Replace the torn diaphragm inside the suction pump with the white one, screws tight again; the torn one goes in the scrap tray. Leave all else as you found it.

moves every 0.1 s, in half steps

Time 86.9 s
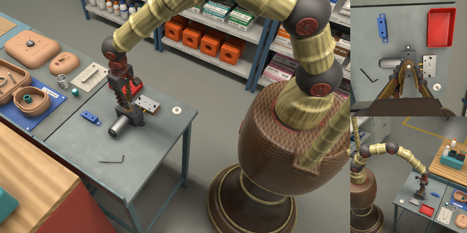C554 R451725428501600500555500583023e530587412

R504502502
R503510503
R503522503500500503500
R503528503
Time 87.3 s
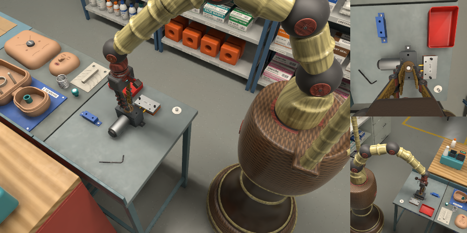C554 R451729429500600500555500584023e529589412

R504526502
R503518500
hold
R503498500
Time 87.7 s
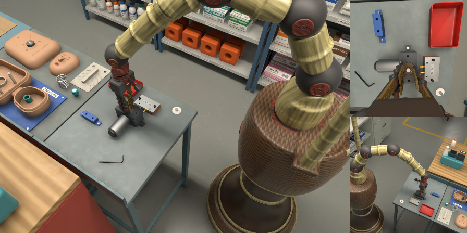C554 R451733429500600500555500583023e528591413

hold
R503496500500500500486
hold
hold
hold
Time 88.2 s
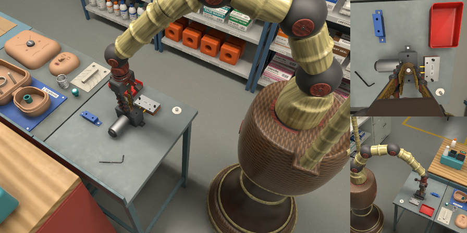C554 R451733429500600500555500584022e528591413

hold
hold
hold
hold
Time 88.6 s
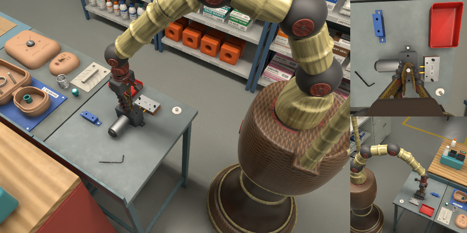C554 R451733429500600500555500584012e528591413

R503496500500500500496
R503494500
R501490502
R503486503
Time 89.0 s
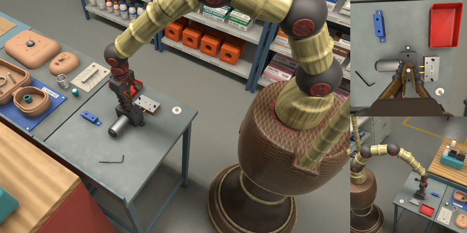C554 R451732429500600500555500584012e528591413

R504482502
R503476500
R503472500
R503470500
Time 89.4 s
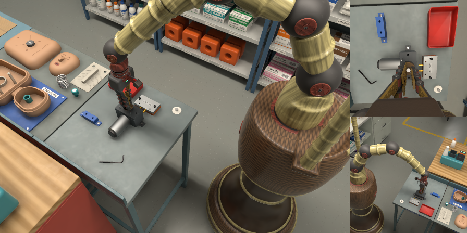C554 R451727429500600500555500584012e530588412

R503472500
R503480500
hold
hold
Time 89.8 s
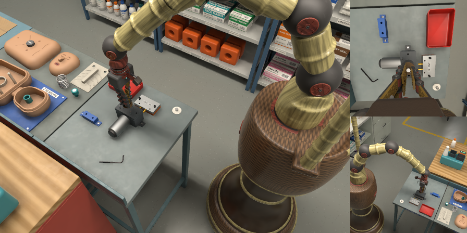C554 R451724429500600500555500584012e531587412

hold
R494494551
R485490599
R481494623
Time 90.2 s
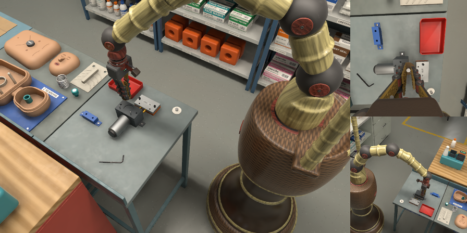C554 R448724442500600500555500583012e530589417

R481504620
R484522611
R485538602
R488544584
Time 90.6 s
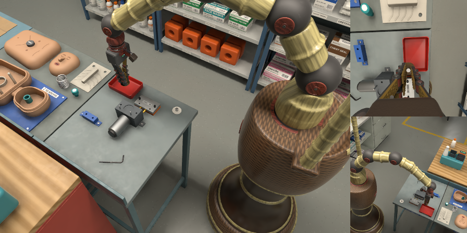C554 R444729463500600499555501583012e525599430

R490538567
R495528548
R498518532
R498506517
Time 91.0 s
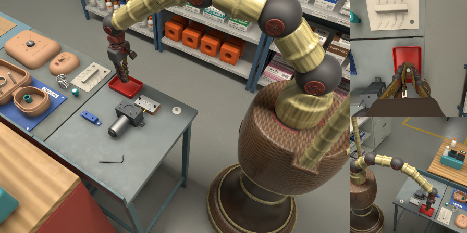C554 R442736475500600500555500583011e522607437

R501500504
hold
hold
hold
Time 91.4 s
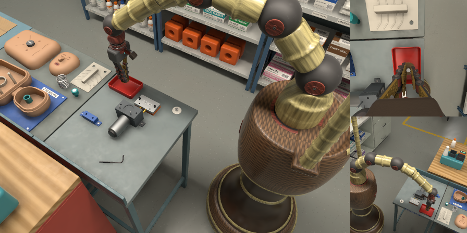C554 R442737475500600500555500584011e522608437

R500514500
R500530500499500498500
R502538499
R500534500
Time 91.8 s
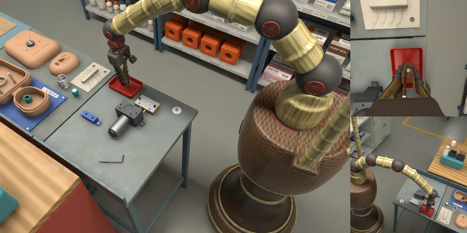C554 R441744475501600499555500583011e520612438

R503526500501500502500
R504516499501500502511
R504504499
hold
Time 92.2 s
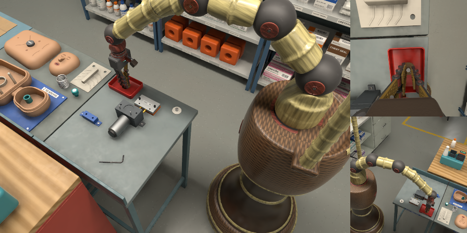C554 R442747475500600500555500583014e520615438

hold
hold
hold
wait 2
R521464488
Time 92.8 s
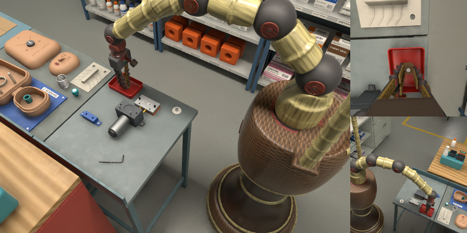C554 R442747475500600500555500583023e520615438

R544438472
R569442455
R592474442
R596492438
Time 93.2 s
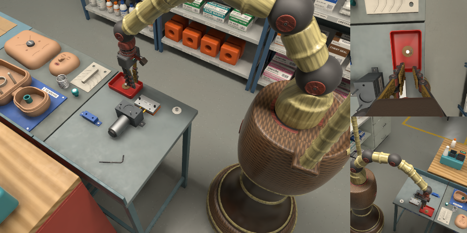C554 R453738468499600500555500584023e529598433

R596498438
R596498438
R598498440
R598496440
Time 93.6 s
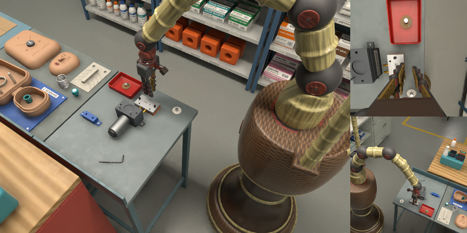C554 R473738455499600501555500583023e539587426

R596498438
R589500441
R580504449
R562504463
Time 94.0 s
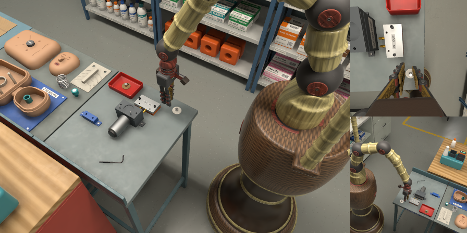C554 R493738442499600501555500583023e548579420

R546506474
R526510484
R513514494
R504510499
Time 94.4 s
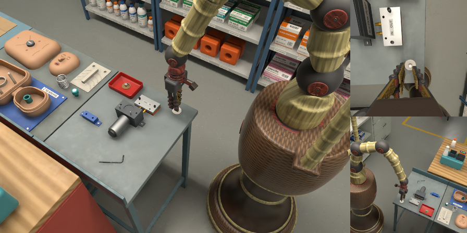C554 R501741437500600500555500583023e549579419

hold
R501496502
hold
hold
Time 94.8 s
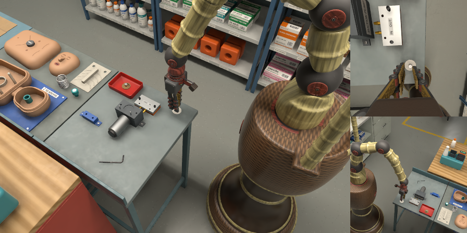C554 R501741437500600500555500583023e549579419

hold
hold
R504502505
R505510506
R506520508
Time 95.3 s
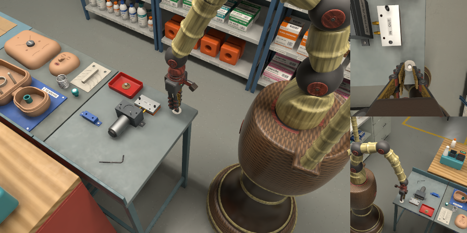C554 R502742437500600500555500583023e548580419

R505528509
R505526506
R504518502
hold
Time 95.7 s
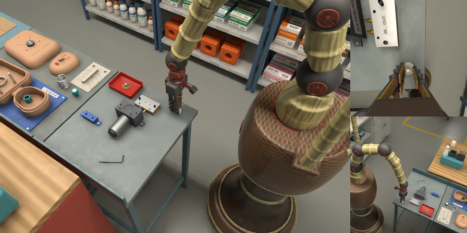C554 R502748438500600500555500583023e545584421

hold
hold
R501498502500500500486
hold
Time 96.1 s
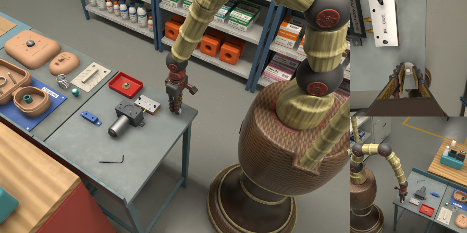C554 R502749438500600500555500583023e545584421

hold
hold
hold
hold
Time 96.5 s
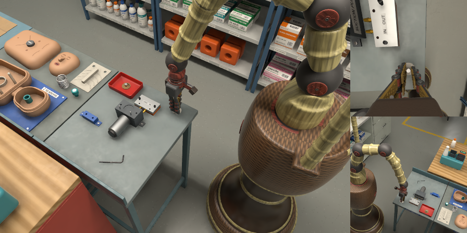C554 R502749438500600500555500583013e545584421

hold
hold
R503496500500500500496
R503494500
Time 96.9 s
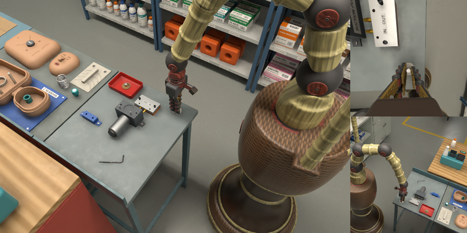C554 R502749438500600500555500583012e545584421

R503490500
R503484500
R503478500
R501468502
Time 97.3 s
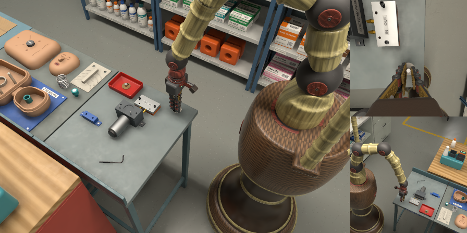C554 R502745438500600500555500583012e546582421

R501462502
R503472500
hold
Re507508499
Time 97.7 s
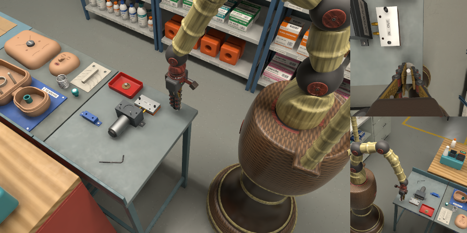C554 R502741438500600500555500583012e549579420

hold
hold
hold
hold
